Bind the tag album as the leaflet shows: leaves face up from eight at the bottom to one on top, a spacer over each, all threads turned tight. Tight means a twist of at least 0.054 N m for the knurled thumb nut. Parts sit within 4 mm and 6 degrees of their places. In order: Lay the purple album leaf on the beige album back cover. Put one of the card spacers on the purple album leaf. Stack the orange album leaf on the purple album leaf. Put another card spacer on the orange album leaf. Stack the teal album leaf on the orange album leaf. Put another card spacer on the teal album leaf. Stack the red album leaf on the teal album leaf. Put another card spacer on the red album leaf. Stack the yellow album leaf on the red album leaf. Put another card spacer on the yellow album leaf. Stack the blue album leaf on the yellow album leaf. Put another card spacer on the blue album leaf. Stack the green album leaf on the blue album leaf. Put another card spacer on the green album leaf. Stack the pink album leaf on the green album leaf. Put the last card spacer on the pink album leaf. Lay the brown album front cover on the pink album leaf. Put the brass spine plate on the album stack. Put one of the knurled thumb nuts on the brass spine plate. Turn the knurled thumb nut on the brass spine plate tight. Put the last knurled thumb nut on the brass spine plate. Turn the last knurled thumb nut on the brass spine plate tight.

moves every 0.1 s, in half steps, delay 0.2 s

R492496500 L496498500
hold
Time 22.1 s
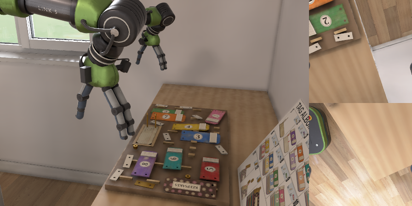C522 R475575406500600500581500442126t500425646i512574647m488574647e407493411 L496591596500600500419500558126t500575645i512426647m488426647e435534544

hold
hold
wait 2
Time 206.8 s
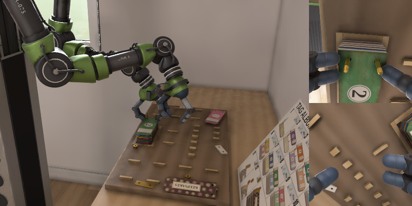C522 R521610488500600500431500573051t500466631i512533632m488533633e431559464 L499631532501600499598499480048t500533630i512468631m488468631e402562569

R530454446500540500500 L497466501500498500500
R516474470498524499500 L498434504499490497500
R506486485 L502402510497476494500i500501500
L509382523493448487500t500497499i500503499m500502499
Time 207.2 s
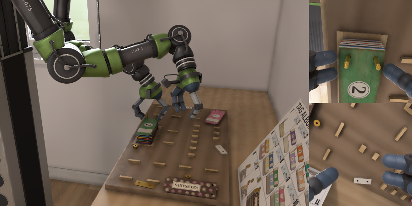C522 R529600476500600501457499590051t500465631i512533632m488533633e440556464 L499629532501600499598499481053t500536633i512465634m488465634e402561569

L515380537488416480500t500500499i500501500m500501500
R498498499500500500500 L521404550482388475500t500497499i500502499m500503499
R498500499 L527434557475370471500t500494498i500504499m500505499
L528464562471360469500t500492497i500506498m500506498
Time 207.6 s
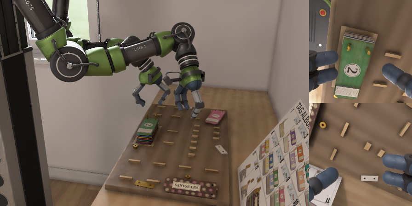C522 R530598474500600500462500593051t500465631i512533632m488533633e442555464 L500613535506600497600494503051t500534633i512467634m488466634e400561571

L530482563467356469500t500502499i500499499m500499499
L532492564462356469500
L532498564457358471500m500496500
L531500566453360473500
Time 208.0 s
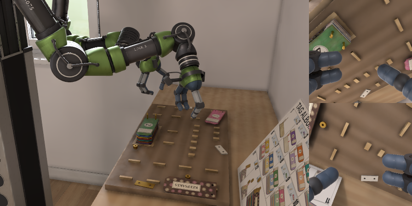C522 R530599474500600500462500592051t500465631i512533632m488533633e442555464 L504605543525597493572487568041t500529630i512470632m488471632e399561571

L531500566449362476500
L531500566444364478500
L531500566441366478500
L529500565438370481500
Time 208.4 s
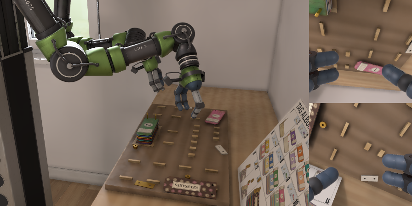C522 R530599474500600500462500592051t500465631i512533632m488533633e442555464 L510605553544590495505504600050t500534631i512467632m488467632e404562567

L532498564435372482500
L530498563432374483500
L532498564430376484500
L529498565427376484500
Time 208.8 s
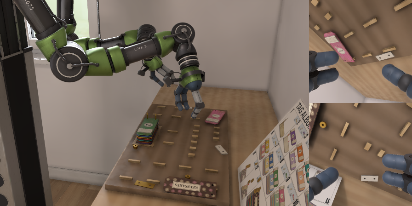C522 R530599474500600500462500592051t500465631i512533632m488533633e442555464 L516605563555584501442537573050t500534631i512467632m488467632e410563562

L531498566426378486500
L532498564425378488500
L532498564423378491500
L532496564424376494500
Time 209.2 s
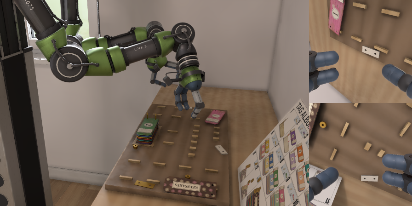C522 R530599474500600500462500592051t500465631i512533632m488533633e442555464 L521605573559580508419559505050t500534631i512467632m488467632e417564559

L532496564425376497500
L530496563425374501500
L533496562426374504500
L533496562428370508500
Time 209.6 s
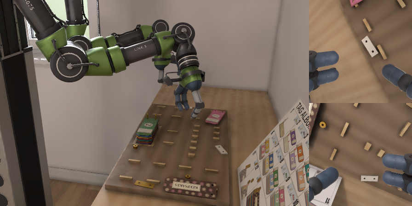C522 R530599474500600500462500592051t500465631i512533632m488533633e442555464 L527605583555582513443549434050t500534631i512467632m488467632e425565560

L533496562431368511500
L533496562435366516500
L535496563441362519500
L536496561445360523500
